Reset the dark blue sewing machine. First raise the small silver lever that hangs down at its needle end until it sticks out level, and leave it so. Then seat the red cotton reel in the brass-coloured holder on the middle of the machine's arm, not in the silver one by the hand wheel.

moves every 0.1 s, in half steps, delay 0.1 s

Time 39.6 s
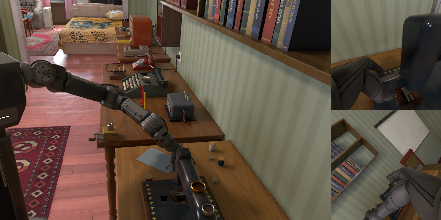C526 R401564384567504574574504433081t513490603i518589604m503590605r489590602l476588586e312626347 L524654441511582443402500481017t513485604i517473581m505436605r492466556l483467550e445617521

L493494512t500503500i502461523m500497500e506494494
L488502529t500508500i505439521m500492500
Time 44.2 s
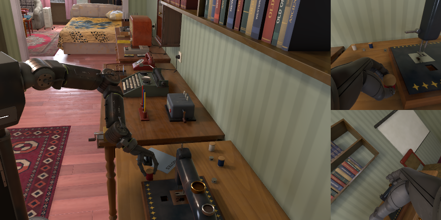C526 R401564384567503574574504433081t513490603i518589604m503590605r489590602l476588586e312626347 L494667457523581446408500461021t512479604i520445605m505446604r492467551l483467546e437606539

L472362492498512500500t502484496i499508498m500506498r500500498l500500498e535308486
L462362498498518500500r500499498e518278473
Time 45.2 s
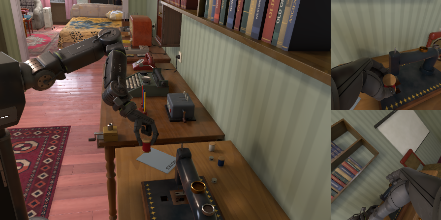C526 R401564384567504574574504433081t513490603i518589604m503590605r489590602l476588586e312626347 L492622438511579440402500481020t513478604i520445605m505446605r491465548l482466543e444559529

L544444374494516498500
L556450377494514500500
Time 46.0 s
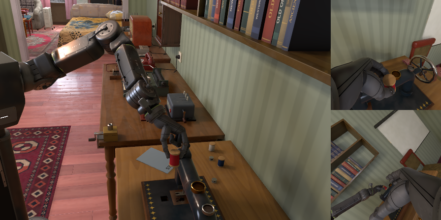C526 R401564384567503574574504433081t513490603i518589604m503590605r489590602l476588586e312626347 L515609403504576436400499493020t512478604i520445605m505446605r491464547l482465543e451548493

L579520453
L548536471
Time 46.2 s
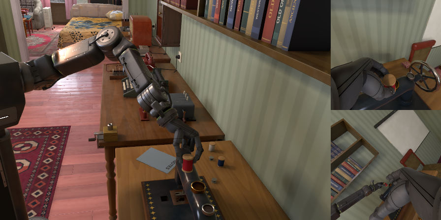C526 R401564384567504574574504433081t513490603i518589604m503590605r489590602l476588586e312626347 L524609397504575434400500493020t512478604i520445605m505446605r491464547l482465543e453551486

L519540489
L502530502498498498500
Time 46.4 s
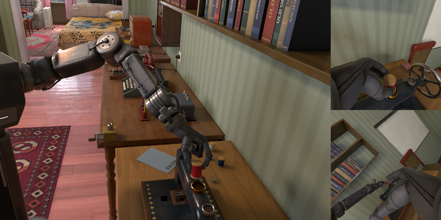C526 R401564384567503574574504433081t513490603i518589604m503590605r489590602l476588586e312626347 L528611394504574433400500494020t512478604i520445605m505446605r491464547l482465543e454555480

hold
hold
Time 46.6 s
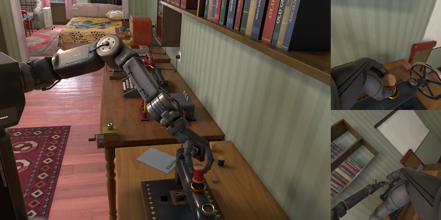C526 R401564384567503574574504433081t513490603i518589604m503590605r489590602l476588586e312626347 L529613394505574433400500493020t512478604i520445605m505446605r491464547l482465543e455557478

hold
hold
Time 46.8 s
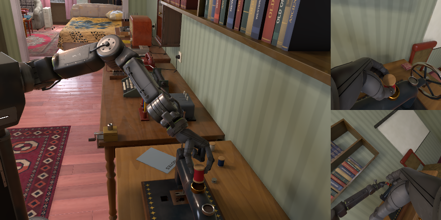C526 R401564384567503574574504433081t513490603i518589604m503590605r489590602l476588586e312626347 L529614394505574433400501493020t512478604i520445605m505446605r491464547l482465543e455557478

L486504501
L486506499
L486508495
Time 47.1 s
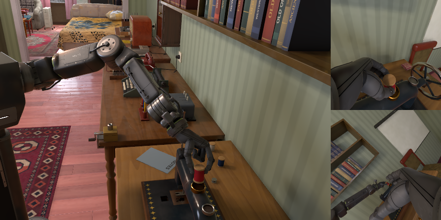C526 R401564384567503574574504433081t513490603i518589604m503590605r489590602l476588586e312626347 L529614394505574433400501493020t512478604i520445605m505446605r491464547l482465543e455557478

L489510491502500498500
L489510489
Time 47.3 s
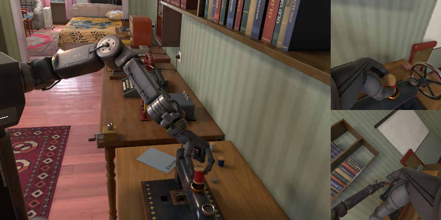C526 R401564384567503574574504433081t513490603i518589604m503590605r489590602l476588586e312626347 L529614394505574433400501493020t512478604i520445605m505446605r491464547l482465543e455557478

L487512491
L486512495
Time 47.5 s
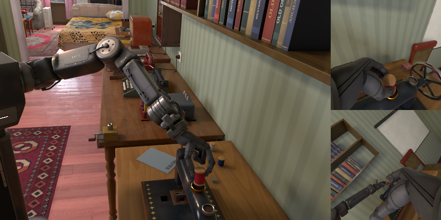C526 R401564384567503574574504433081t513490603i518589604m503590605r489590602l476588586e312626347 L530615393505574433400501493020t512478604i520445605m505446605r491464547l482465543e455558476

L486512499
L486512501
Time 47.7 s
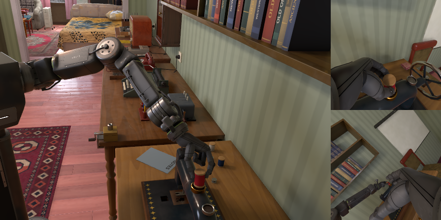C526 R401564384567503574574504433081t513490603i518589604m503590605r489590602l476588586e312626347 L530616392505574434400501493020t512478604i520445605m505446605r491464547l482465543e455558476

L486510503
L486510505
